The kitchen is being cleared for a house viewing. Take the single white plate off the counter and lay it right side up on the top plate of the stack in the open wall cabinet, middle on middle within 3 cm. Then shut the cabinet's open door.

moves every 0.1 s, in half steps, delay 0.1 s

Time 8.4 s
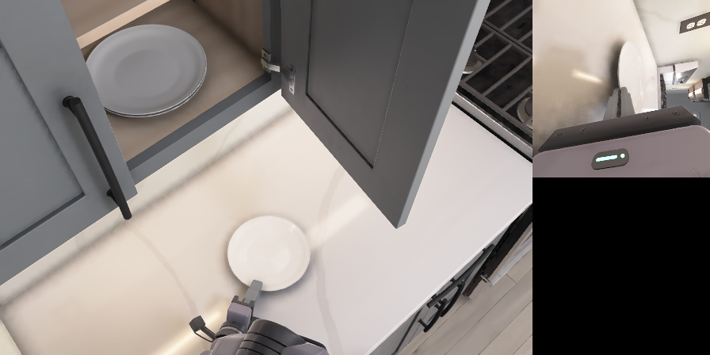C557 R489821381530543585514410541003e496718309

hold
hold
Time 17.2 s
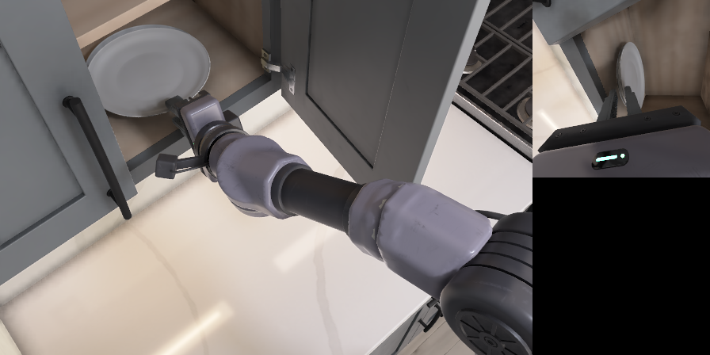C557 R464672390454546576476411539018e548606288

R522492462
R518494472
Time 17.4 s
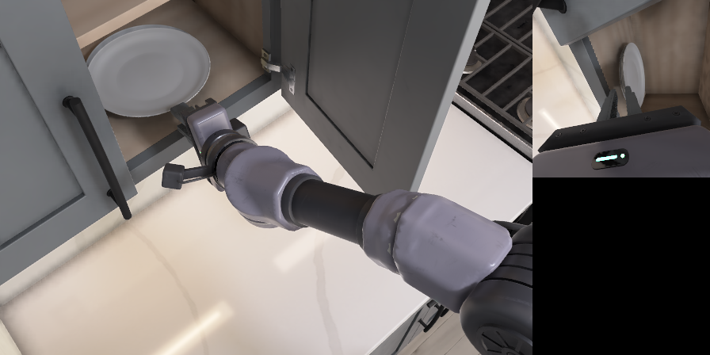C557 R466671386454546576476411539018e552605285

R510496485
hold
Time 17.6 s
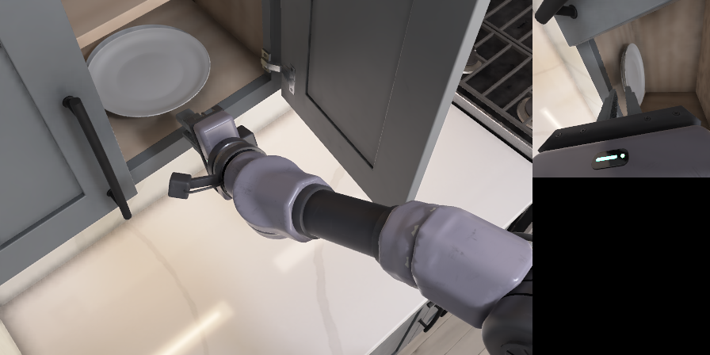C557 R468670383454546576476411539018e553604283

hold
hold
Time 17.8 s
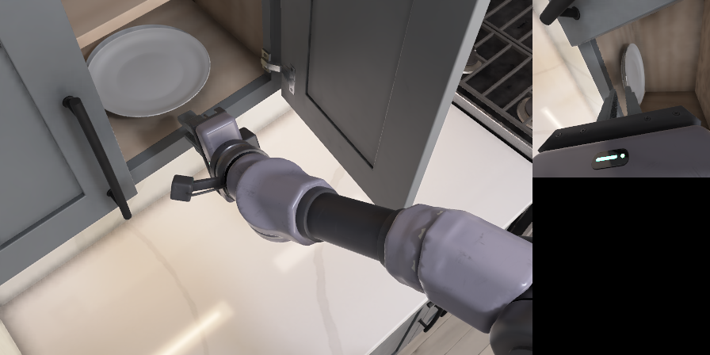C557 R468670383454546576476411539018e553604283

hold
R506504486496498501500
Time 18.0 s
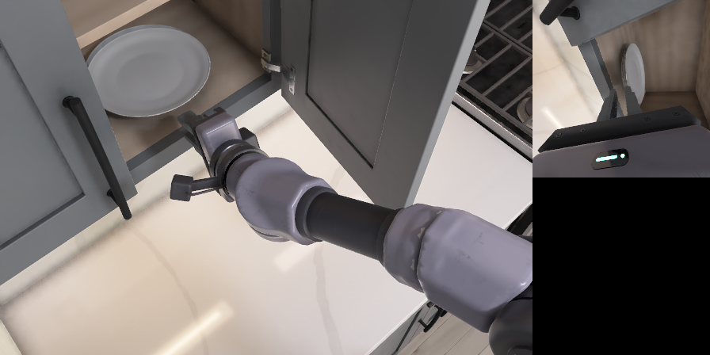C557 R468670383454546576476411539018e553604283

R515510469491494503500
R527518447487490504500
